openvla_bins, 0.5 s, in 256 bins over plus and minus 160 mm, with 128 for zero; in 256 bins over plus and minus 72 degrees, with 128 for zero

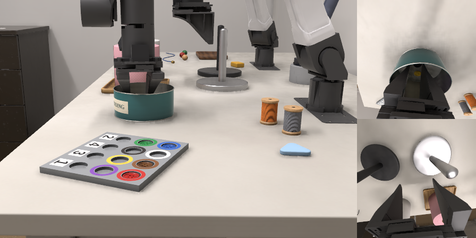R 80 -208 1028, 2 97 26, 1 26 -97, 75. L -76 -26 751, 1 98 18, 99 -4 16, 28. Camera 193, 1 -96 -27

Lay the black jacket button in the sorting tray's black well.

128 128 128 128 128 128 255 128 128 128 128 128 128 72
